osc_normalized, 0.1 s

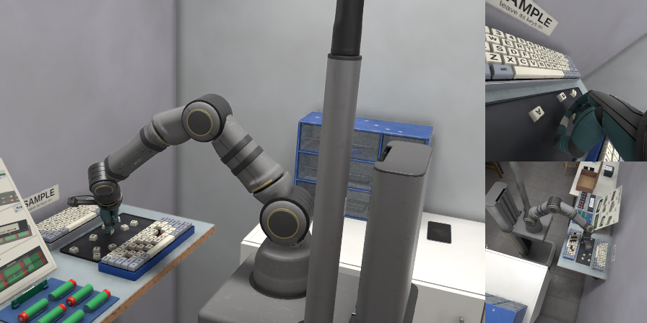R 554 -51 20, -1 -1 -100, 43 -90 0, 6, tips 15 25 90, 15 51 92, 5 36 58. Base. Camera -237 980 635, 36 -88 -31, -92 -39 4

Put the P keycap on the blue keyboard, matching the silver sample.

[-0.001, 0.002, -0.010, -0.061, 0.116, 0.004, 0.92, 0.000, 0.000, 0.000, 0.000, 0.000, 0.000, 0.000, 0.000, 0.000, 0.000, 0.000, 0.000]
